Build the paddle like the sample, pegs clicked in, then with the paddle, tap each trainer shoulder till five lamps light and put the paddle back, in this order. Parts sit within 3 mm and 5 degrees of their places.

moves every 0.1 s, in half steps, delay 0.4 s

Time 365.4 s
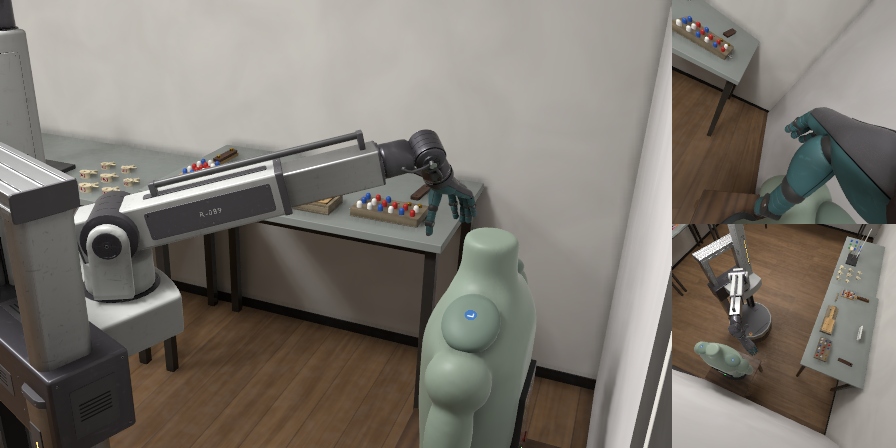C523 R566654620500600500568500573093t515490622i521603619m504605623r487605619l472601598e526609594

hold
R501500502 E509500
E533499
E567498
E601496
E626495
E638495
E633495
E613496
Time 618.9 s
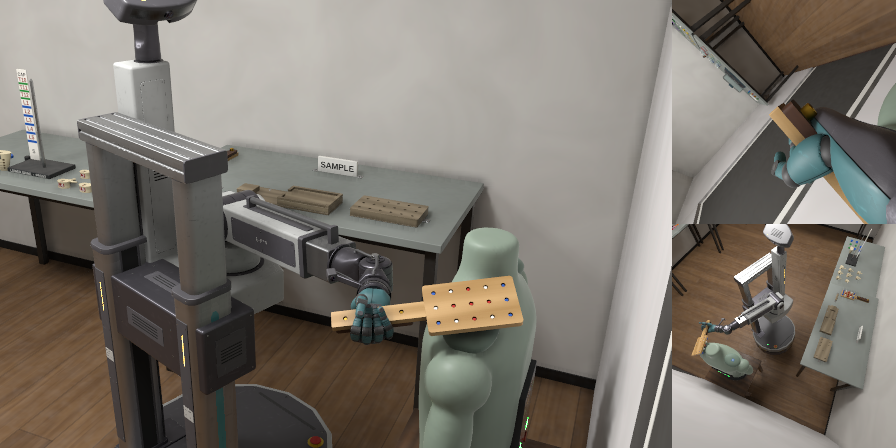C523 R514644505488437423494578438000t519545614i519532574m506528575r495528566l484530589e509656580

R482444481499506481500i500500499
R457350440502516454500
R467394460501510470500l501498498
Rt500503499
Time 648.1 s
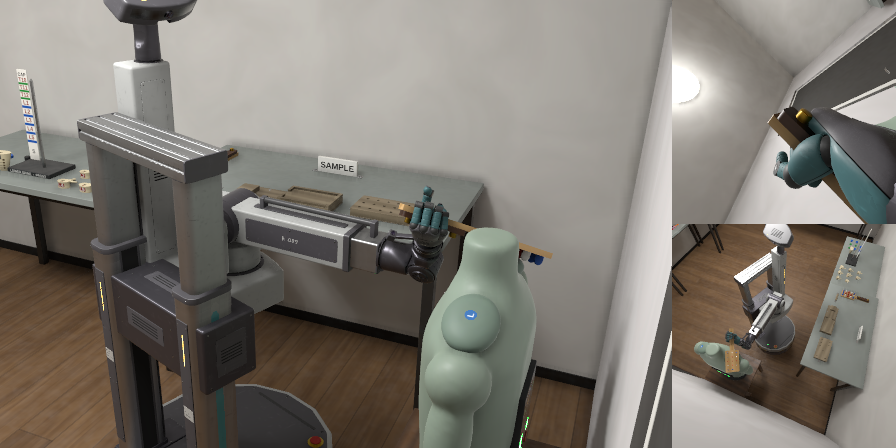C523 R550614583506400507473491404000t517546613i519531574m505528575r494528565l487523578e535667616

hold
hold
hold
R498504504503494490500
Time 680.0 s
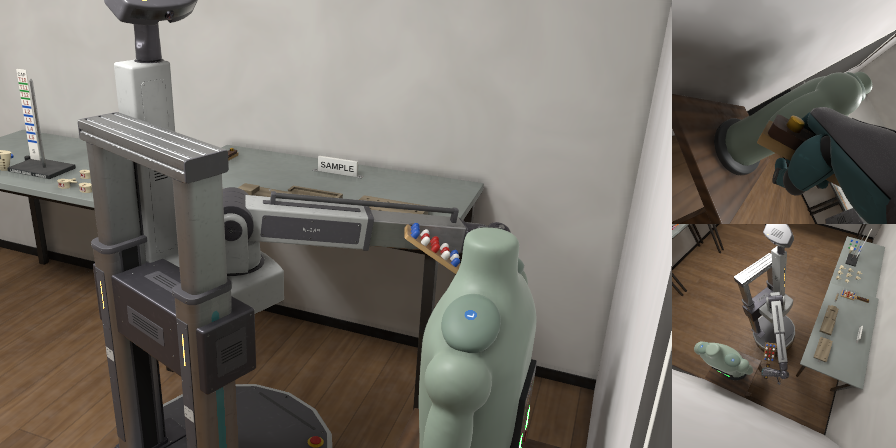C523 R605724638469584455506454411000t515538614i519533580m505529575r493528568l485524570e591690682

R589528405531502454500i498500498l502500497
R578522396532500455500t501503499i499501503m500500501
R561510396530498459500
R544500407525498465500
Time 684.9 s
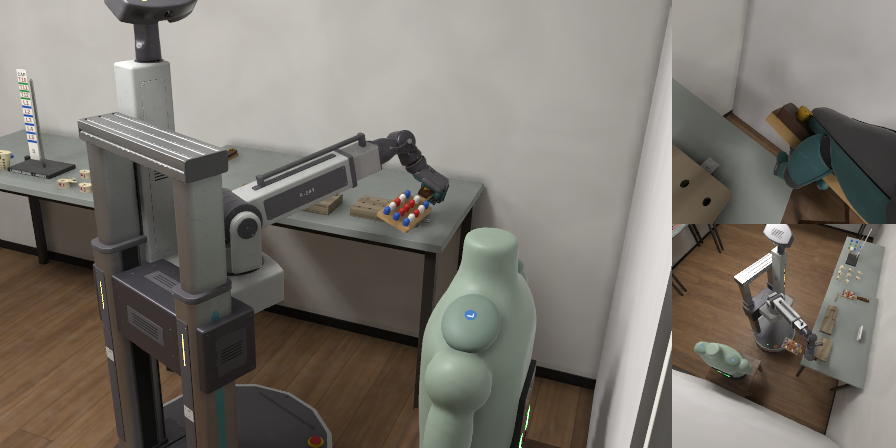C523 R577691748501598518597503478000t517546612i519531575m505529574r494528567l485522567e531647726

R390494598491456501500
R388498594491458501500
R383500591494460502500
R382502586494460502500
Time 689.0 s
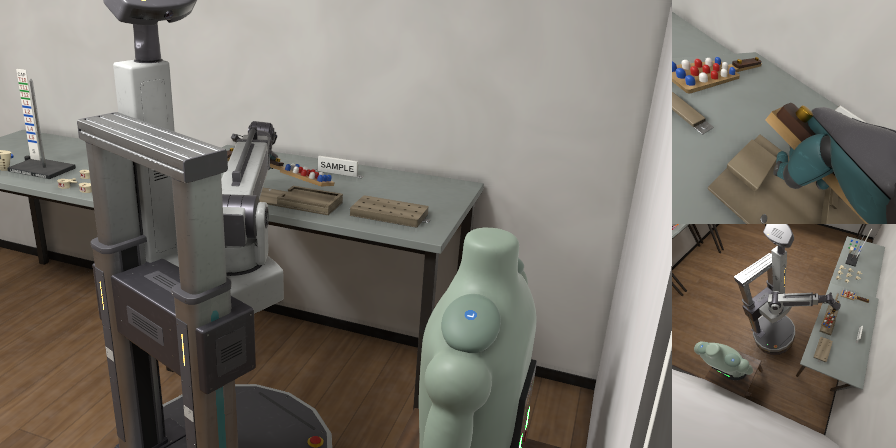C523 R436699824477597509522496597000t517546612i519531575m505529574r494528567l485522567e444656766

R504522499498496497500
R506508498498492497500
R508498497499490498500
R508494497499486498500
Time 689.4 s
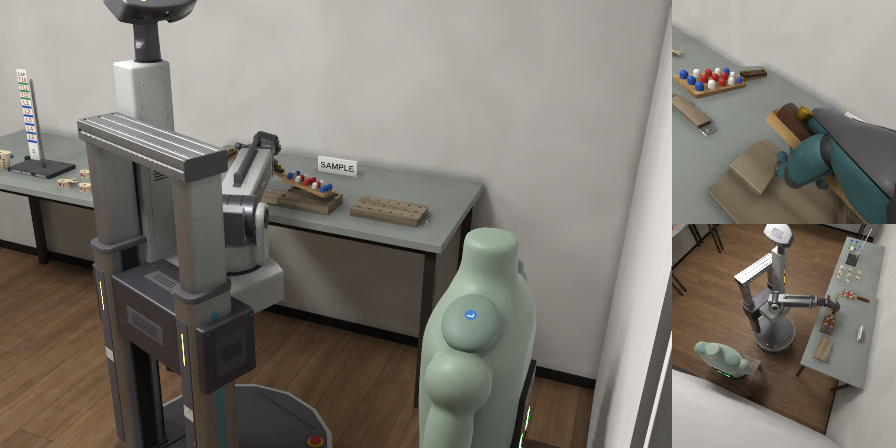C523 R435704825472595516517488598000t517546612i519531575m505529574r494528567l485522567e447662764

R508496497499488498500
Ri501501497
Ri502501495
Ri502501494
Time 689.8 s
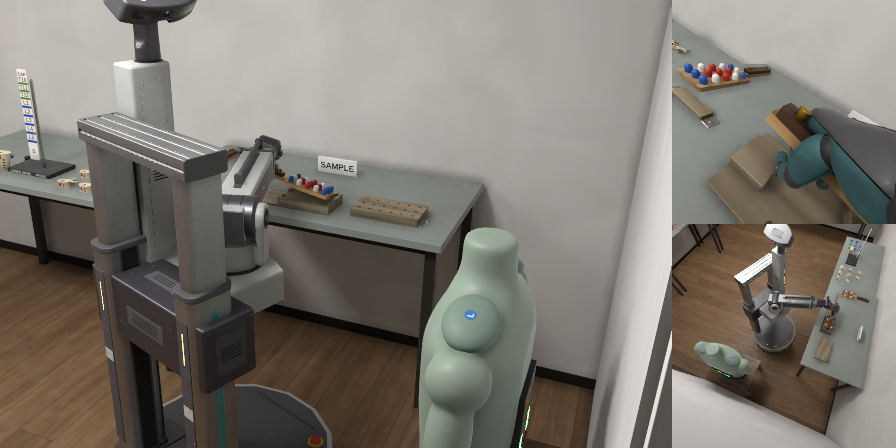C523 R436707825471595515512488599000t517546612i519531575m505529574r494528567l485522566e448665765

Rt500501500i501500496
Ri499498499
Ri497497502
R503500498
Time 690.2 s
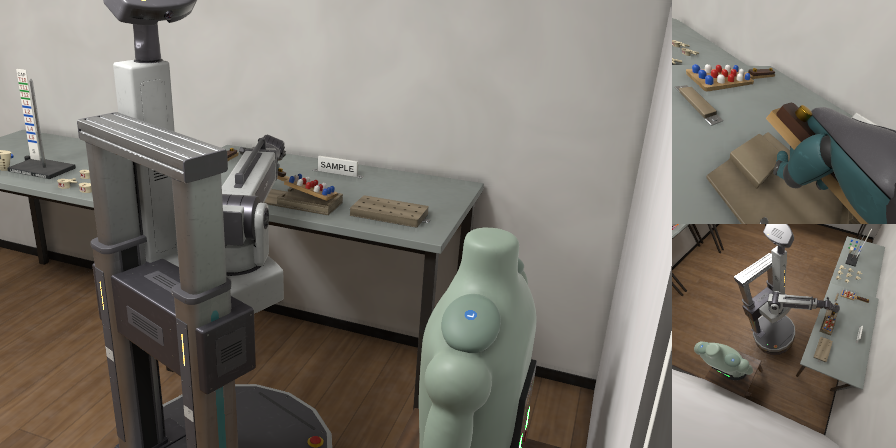C523 R437706824470595514508488599000t517547612i520532573m505529574r494528567l486521566e450665765

hold
R504500499
hold
hold
Rt504492500i500498505m500500509r500500510l501501506
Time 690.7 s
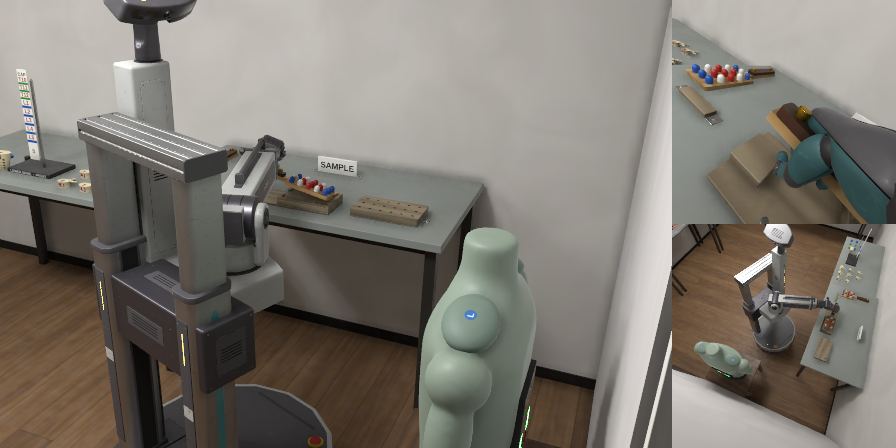C523 R437707824470595514508488599000t517546613i518531572m505529574r494528567l486521566e450665765

Rt518475500r499502512l501502509
Rt517465502i500497505r499502512l500505511
Rt518471501i500497504r499500507l496508514
Rt519479498i500497504r500498501l495509514
R502500499501498502500t519483494i500499505l496510513
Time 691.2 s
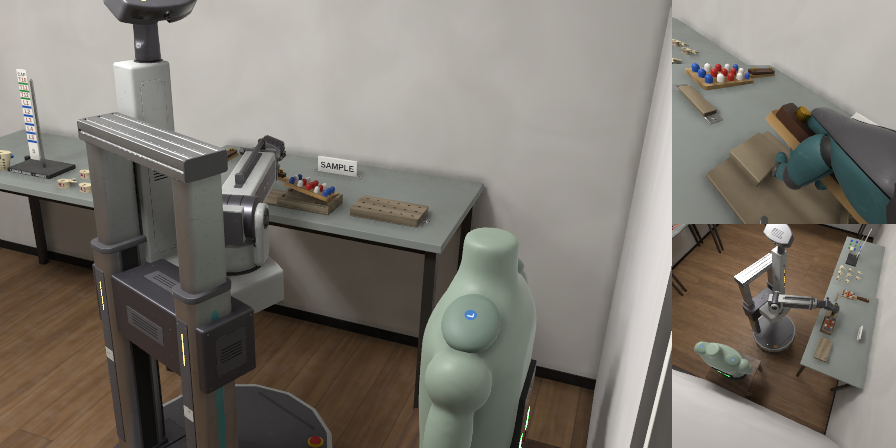C523 R437707824471595514508488599000t519541613i518530575m505529579r494527572l485522570e450665765

Rt516485493i500501506l497513511
Ri500502505l498514510
R503498500t507494497i500503501l496515509
Rt508492499i500504498r499499500l493514507
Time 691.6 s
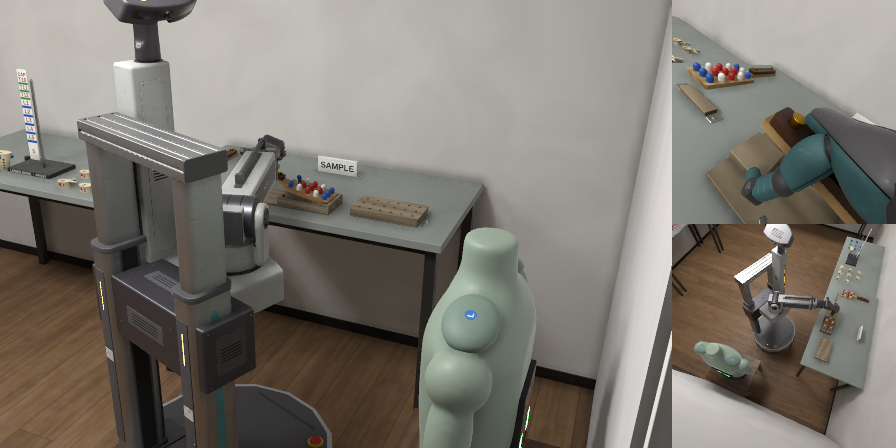C523 R437707824471595513507489599007t545506614i518527582m505529583r493528580l479530588e450665765

Rt508493499i500504498l493516506
Rt509495497i500502495l496518504
Rt510499495i500499493l496518502
Rt509501495i501496492l498519500
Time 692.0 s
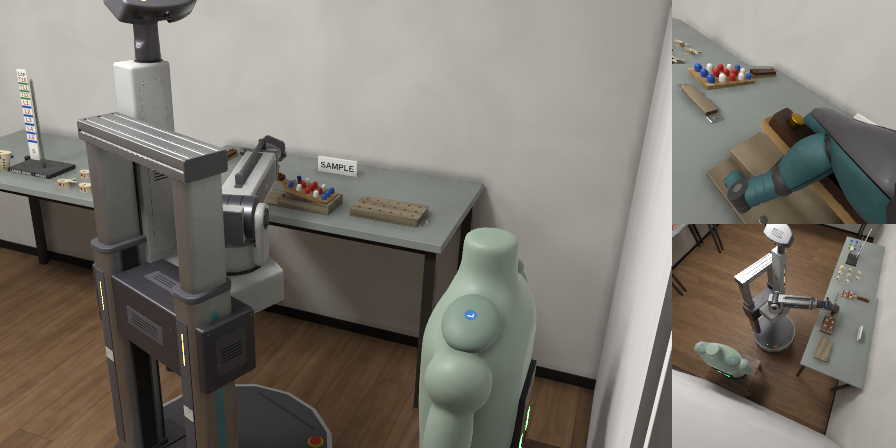C523 R437707824471595513507488599022t559492607i518529587m505529583r493527579l475548600e451665765

Rt508501495i502493494l499519498
Rt507502496i502492498l499519496 E501500
Rt507501496i501494500l498518495 E512501
Rt505502497i499499505l496517493 E532502
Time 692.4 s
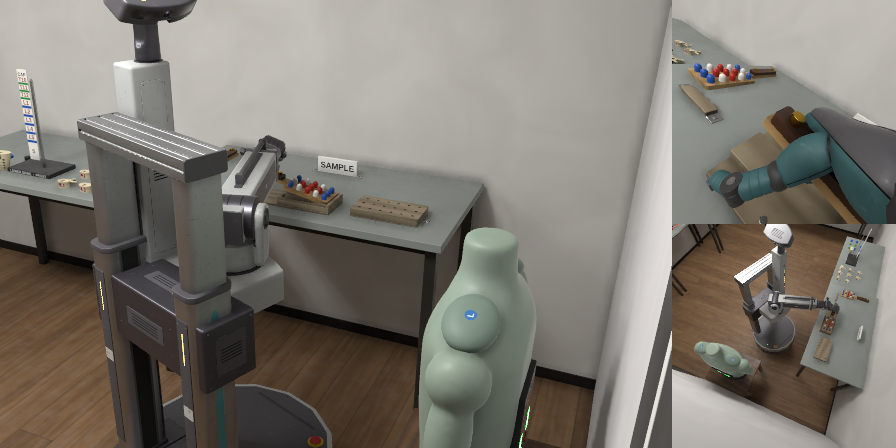C523 R437707824470595513507488599029t571487604i519531581m505529583r492526579l469570606e451665765

Rt504505496i497505508l496516491 E560504
Rt503505496i497509508l496515490 E589506
Rt505501496i498509503l497513490 E616508
Rt505499496i500509502 E640510
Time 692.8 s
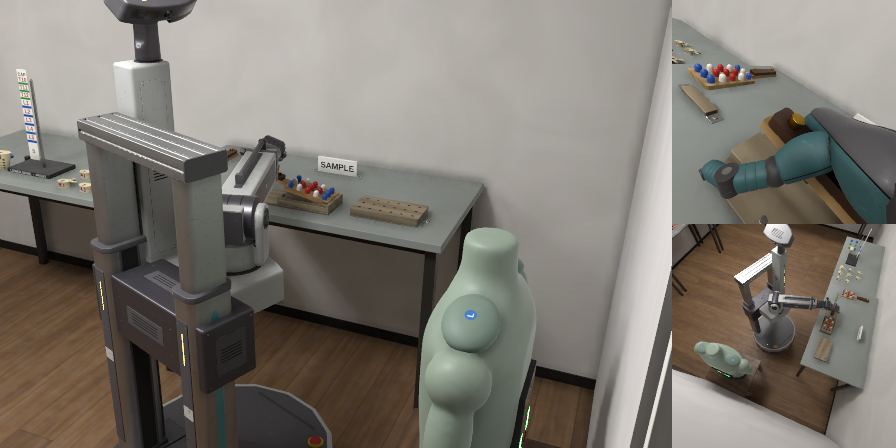C523 R437707824470595513507488599023t581489598i520524581m505529583r492526579l466597600e451665765

Rt506499496i501504498l498506494 E658511
Rt507501494i503497492r500501500l498504496 E670512
Rt507502494i502492489l499503497 E676513
Rt506502493l499502498 E676513
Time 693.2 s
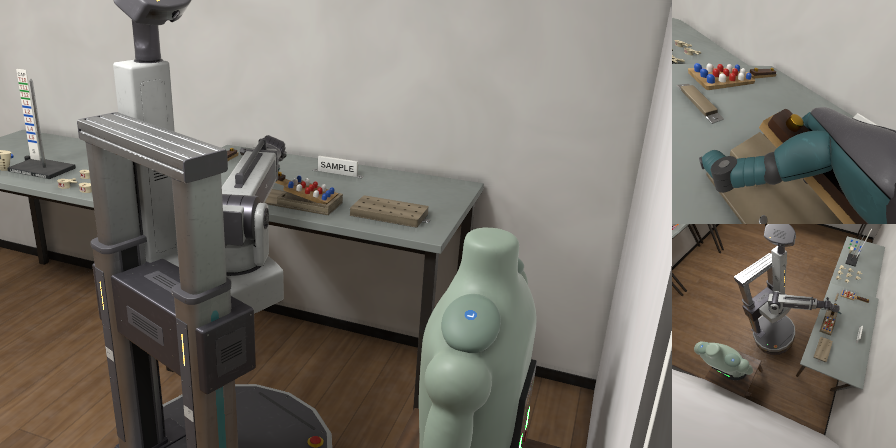C523 R437707824470595513507488599024t586493593i517533588m505529583r492526579l462613589e451665765

Rt506502494 E669512
Rt505502494 E656511
Rt505503494i500499498r500499500 E637509
Rt505503494 E613508
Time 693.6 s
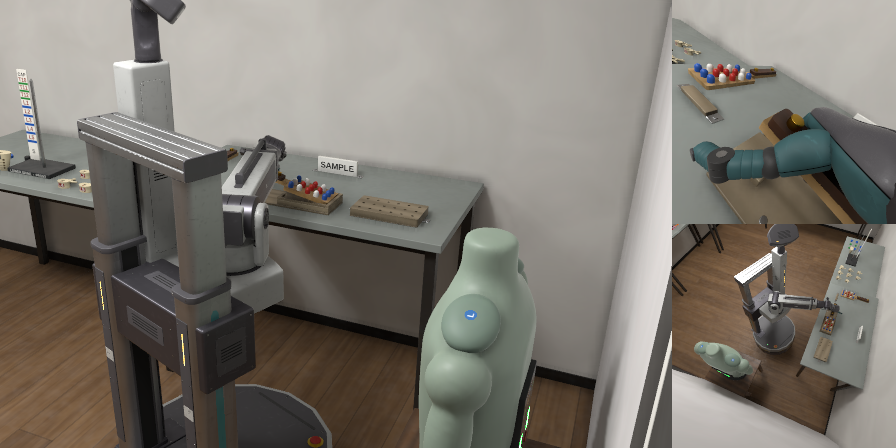C523 R437707824470595513507488599021t594494587i519531580m505529583r492527580l460618584e451665765

Rt505503494 E585506
Rt505503493 E554504
Rt505504492
Rt506505489
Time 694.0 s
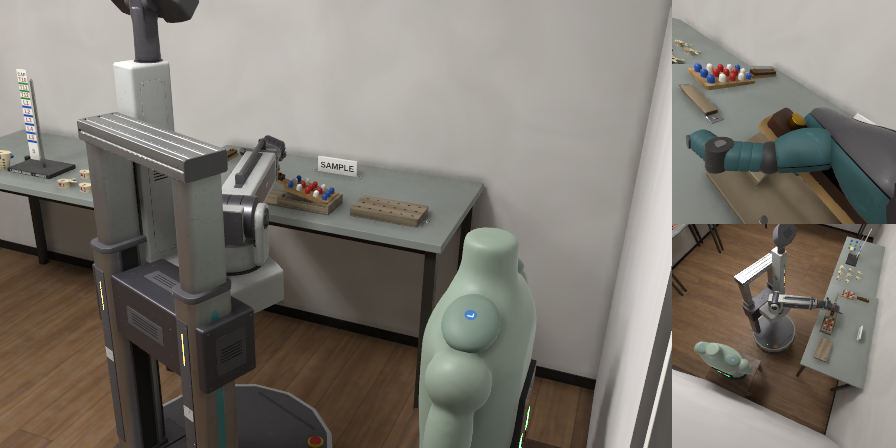C523 R437707824471595513507488599017t601497579i520529578m505529583r492527580l459619583e451665765

Rt507507486
Rt508509481
Rt507511478
Rt505508483
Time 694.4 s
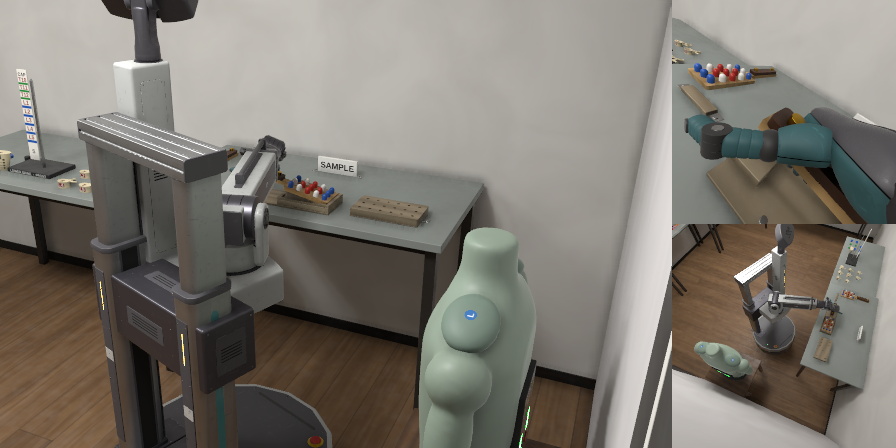C523 R437707824471595513507488599012t609502567i520529578m505529583r492526580l459619583e451665765

hold
R504502499498504498500
R506506501497512495500
R510512500494518489500
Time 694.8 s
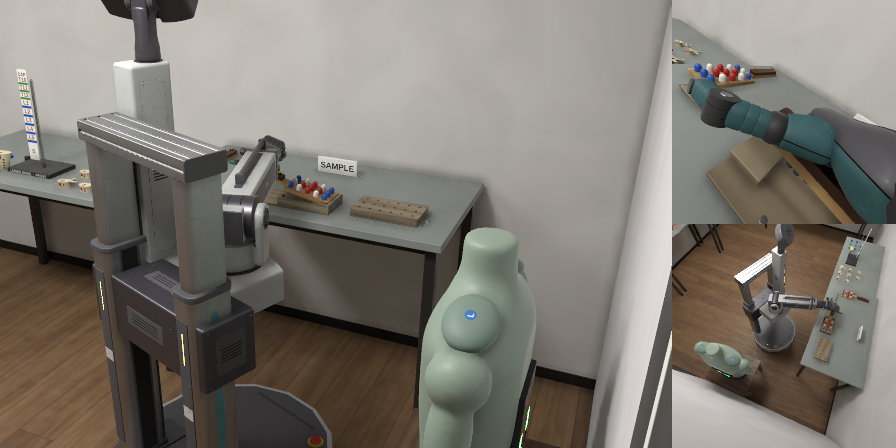C523 R437707824471595513507488599001t618513545i520529578m505529583r492526580l459619583e451665765

R512516500491524485500
R513520502489526484500
R513520502489528484500
R513518502491528484500
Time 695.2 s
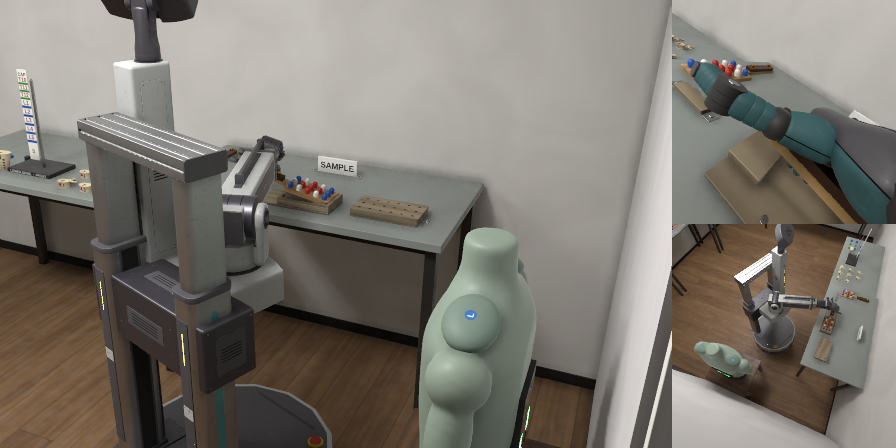C523 R437708824474596513512489599000t619515540i520529578m505529583r492526580l459619583e449665765

R513516502491526485500
R511516502492518489500
R508514500495510493500
R504516499497504496500
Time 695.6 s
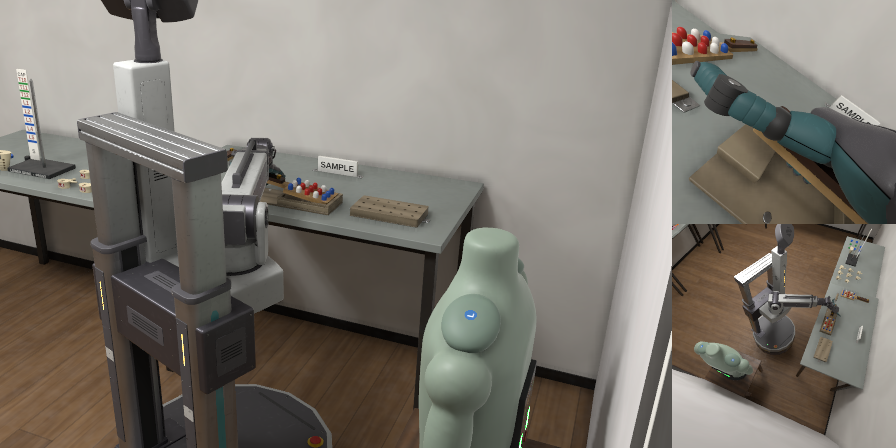C523 R440712824487599510529495595000t619515539i520529578m505529583r492526580l459619583e443666766

R502518500t499500500
R502520502t498501500
R502520502t499500500
R502514500t501500500
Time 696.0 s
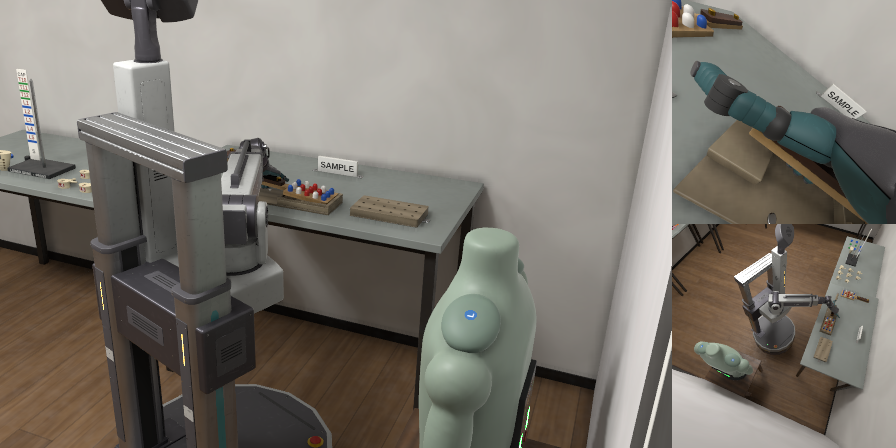C523 R442716824495600506540496592000t619515539i520529578m505529583r492526580l459619583e438667769

hold
hold
Rm501500500
hold
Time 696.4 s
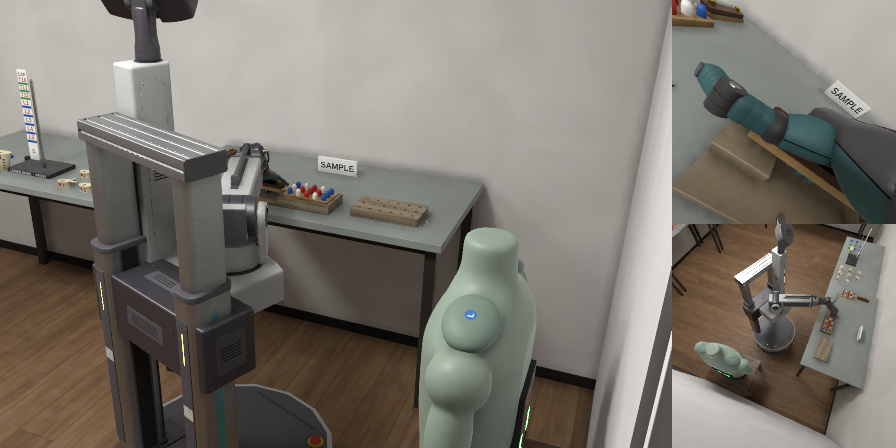C523 R442720824495600506540496592000t618516540i520529578m505529583r492526580l459619583e437671769

R505502507504500499500m501500501
R512500518509502496500
R516498527513502495500m500501502
R516496529515500495500t499504495m499501502
R516490529513500495500t498506496
R516482529509502496500t498506496m499500500
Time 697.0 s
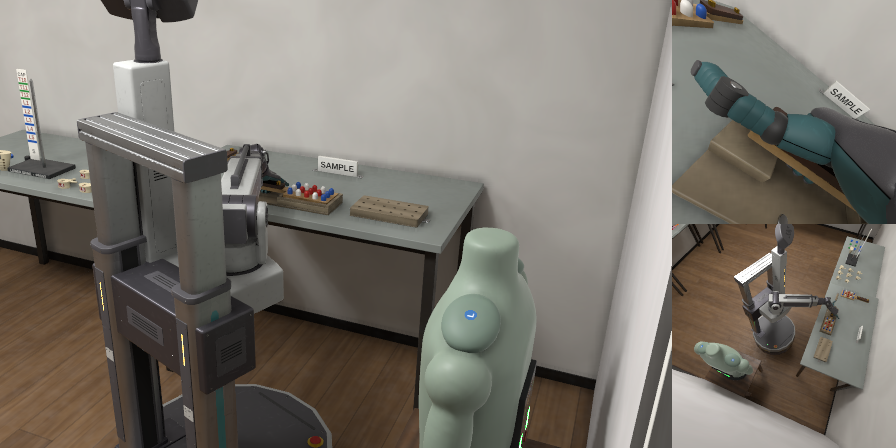C523 R442720825496600509540494591000t619516539i520529578m506528582r492526580l459619583e437672769

R515456524t497507496m500500499
R513426516491504504500t497507496r500500498
R523414491483500505500t499505496r501500494
R540422467484494503500t504494501r500500499l501501499
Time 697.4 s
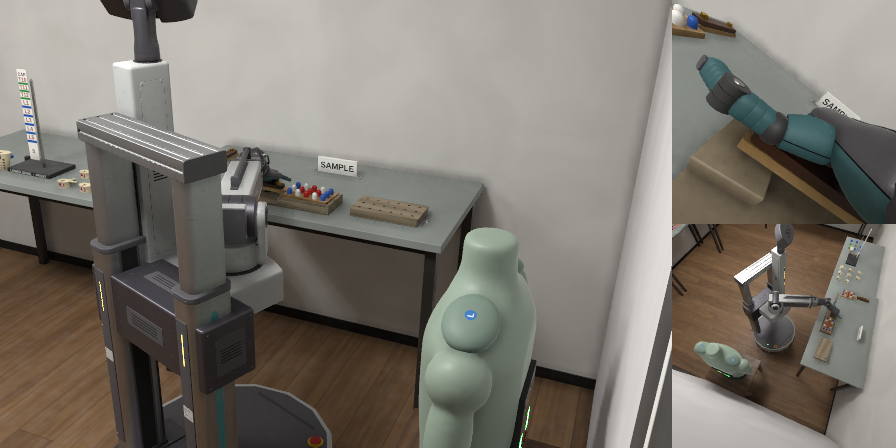C523 R444719830501598520539481590000t618519536i520529580m506529584r492526580l459619583e438674769

R561436449490488500500t505488507
R574448440492486500500t504488506r499500502l501501499
R581454437491484498500l501501499
R583456436491484498500
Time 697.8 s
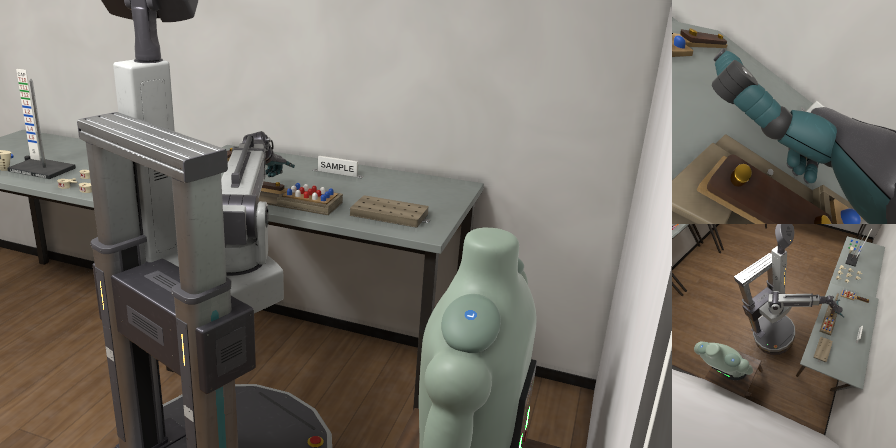C523 R448705831499599516539485591000t616526530i520528577m506529584r493527578l459619583e440664771

R583456434491484498500t501499500
R583456434492484500500
R583456436492486500500
R584456438493486497500
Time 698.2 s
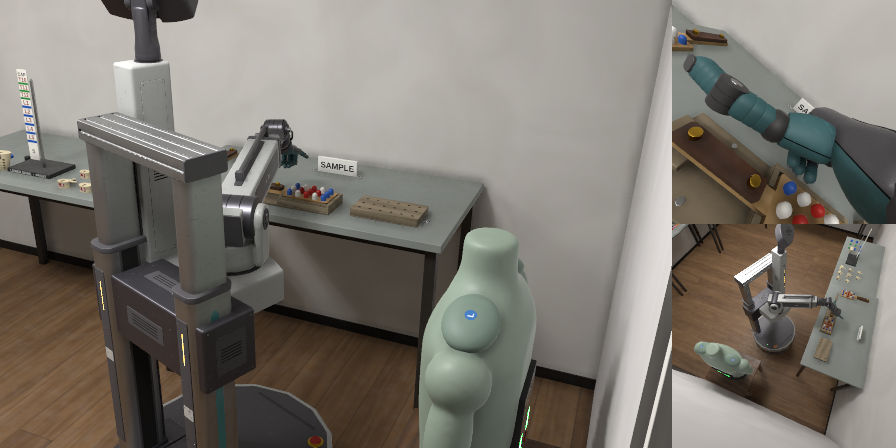C523 R463694819499599511529490595001t621513536i520528577m506529584r492526579l461620581e453653763

R582458439493484497500
R580458439491484498500t500499500
R567464448492488500500t500498499
R551474461494492499500
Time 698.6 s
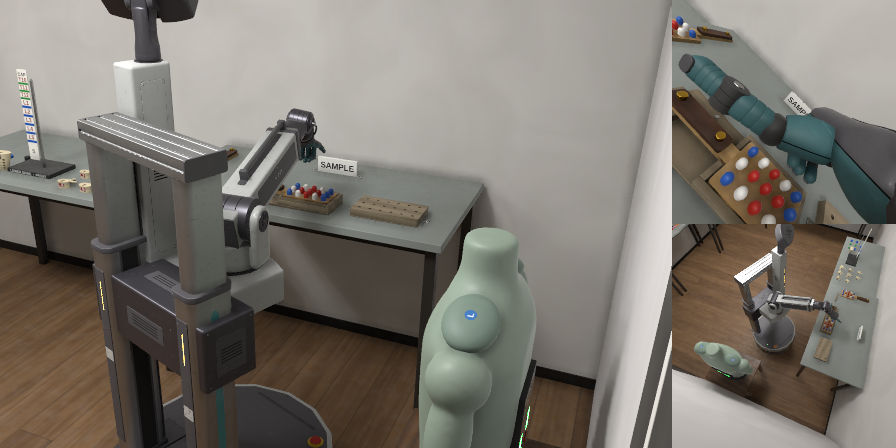C523 R480684805499600506518495598002t622512536i520528577m506529584r492526580l461620581e469644753

R530486478
R515494491498498498500
hold
R502502502
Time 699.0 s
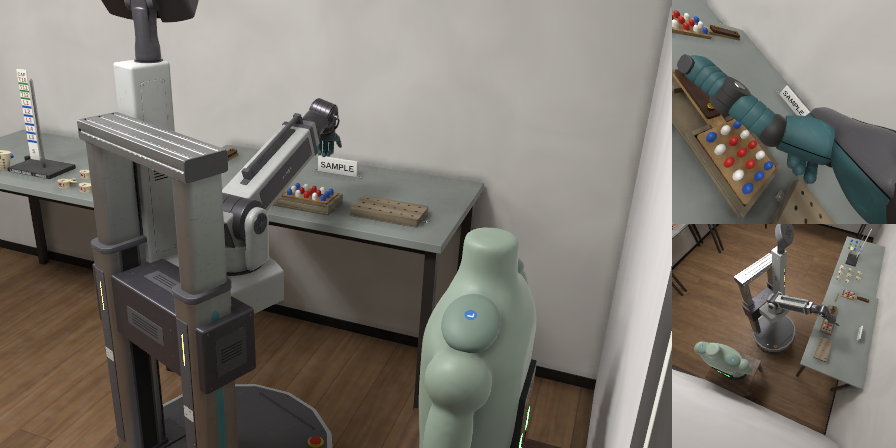C523 R494676793499600501508499600003t622511535i520528577m506529584r492527580l461620581e483636745

hold
hold
Ri500500502
Rt497493517i501505518m500503507r500500503
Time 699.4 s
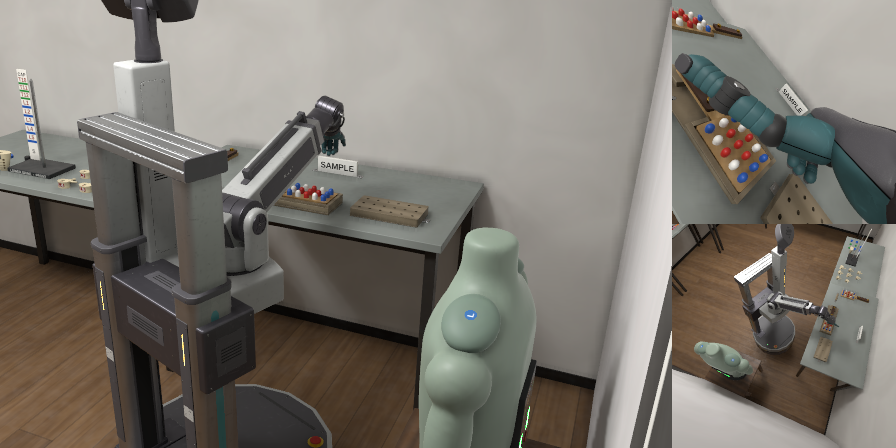C523 R497675791500600500506500600004t622510535i520528577m506529584r492527580l461620581e487634743

Rt481483546i501526538m499517524r499508520l501498502
Rt455478565i501561540m499543537r497534538l504494508
Rt426485563i501566523m498558531r496559537l507490511
Rt412497541i501547503m498556514r498562519l509484514
Ri500521496m500534502r499545502
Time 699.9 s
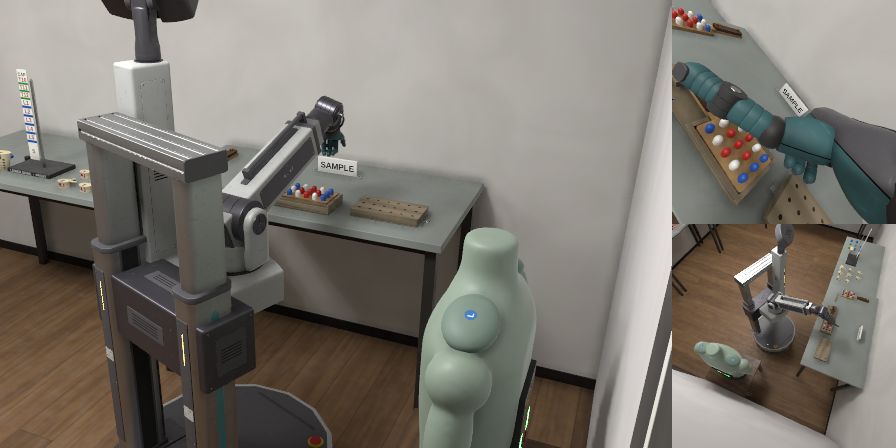C523 R497675791500600500506500600018t617501556i520535598m506534594r491528586l461620582e487634743

Rt469505504m500517498r500521497
Rt493502500r500510497
Rt498501500
Rt499500500
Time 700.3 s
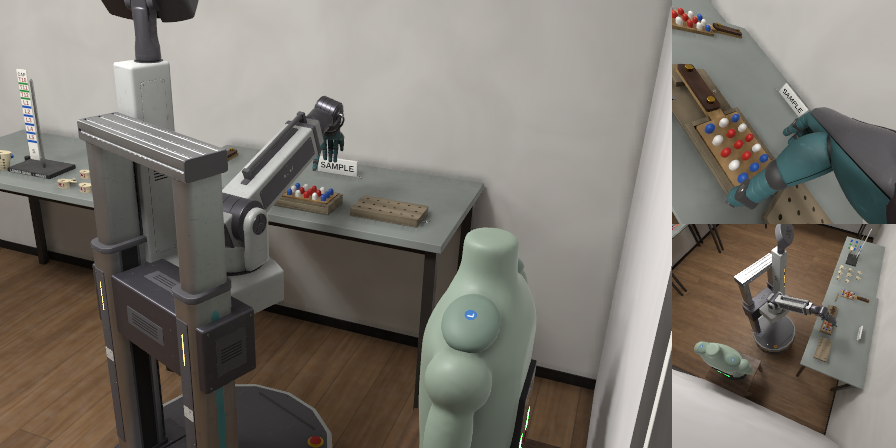C523 R497675791500600500506500600093t532487621i521599620m503595624r488590623l469606595e487634743

Rr500501500
hold
hold
hold
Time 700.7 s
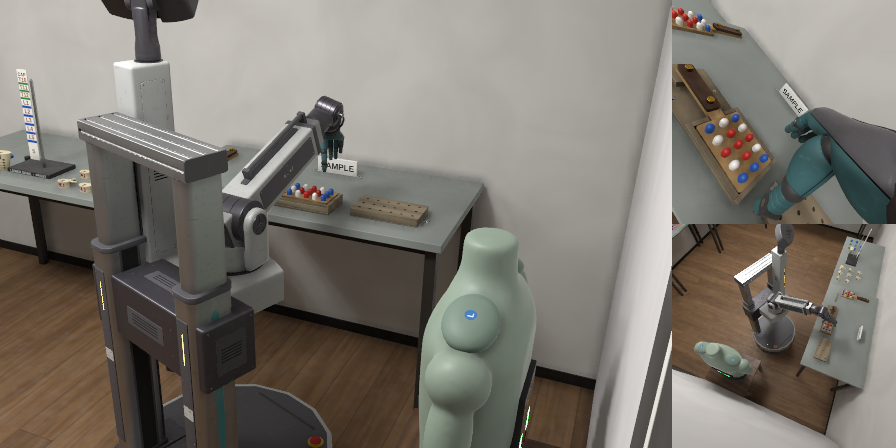C523 R497675791500600500506500600093t516490622i521603619m504605623r488605619l471602598e487634743

hold
hold
hold
hold
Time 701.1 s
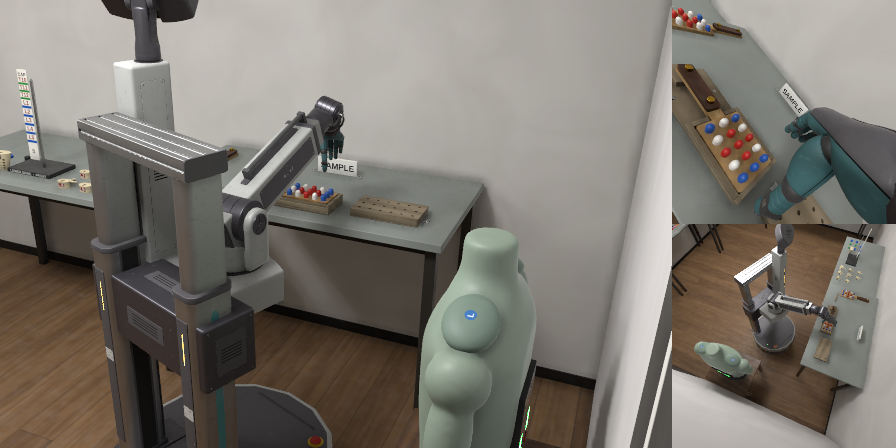C523 R497675791500600500506500600093t515490622i521603619m504605622r488606619l472602598e487634743

hold
hold
hold
hold
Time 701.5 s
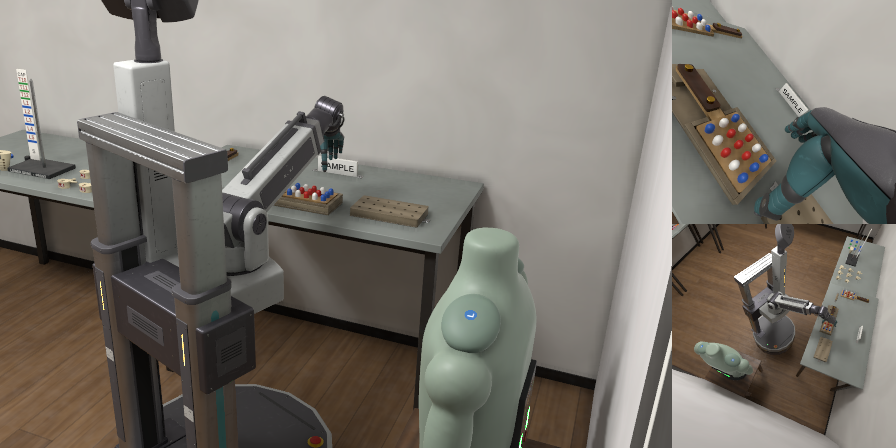C523 R497675791500600500506500600093t515490622i521603619m504605622r488606619l472602598e487634743

done
